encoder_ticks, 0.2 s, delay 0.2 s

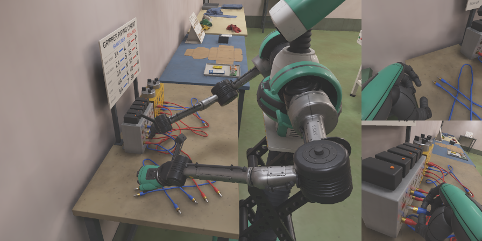R joints 50 -8 -60 52 -11 -108 141, 556 -44 102, 43 -15 -89, -2 -99 15, 0, tips 16 36 105, 19 57 107, 7 45 63, -10 43 56, -22 42 51. L joints 70 92 -91 111 107 -26 11, 434 322 180, -1 -50 -87, -100 3 -1, 13, tips 18 -27 106, 17 -67 108, 6 -43 74, -10 -40 66, -22 -39 59. Torso joints 391. Base. Camera 232 952 818, 16 -84 -53, -98 -18 0
2612,1953,1361,2645,1922,817,3654,0,16,36,105,19,57,107,7,45,63,-10,43,56,-22,42,51,2848,3092,1014,3309,3262,1748,2176,13,18,-27,106,17,-67,108,6,-43,74,-10,-40,66,-22,-39,59,391,0,0,2048

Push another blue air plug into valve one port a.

2656,1947,1322,2593,1993,832,3669,0,20,55,94,23,38,94,7,45,63,-10,43,56,-22,42,51,2850,3094,1015,3310,3262,1745,2178,13,18,-27,106,17,-67,108,6,-43,74,-10,-40,66,-22,-39,59,389,0,0,2048
